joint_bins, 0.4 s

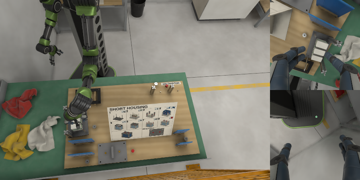R joints 1 -28 84 0 -96 -1, 128 -221 677, 0 0 -100, 100 0 0, 126, tips 0 -75 146, 12 74 147, -12 74 147. L joints 25 24 94 37 -97 125, 598 394 1051, 2 0 -100, 75 -66 1, 51, tips 0 35 146, 12 -34 147, -12 -34 146. Torso joints 731. Base. Camera 717 747 2075, -40 -12 -91, -41 91 7

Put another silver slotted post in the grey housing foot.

128 128 128 128 128 128 255 128 128 128 128 128 128 128 128 128 162 103 170 128 118 141 106 128 128 128 128 128 128 128 128 128 128 128 128 128
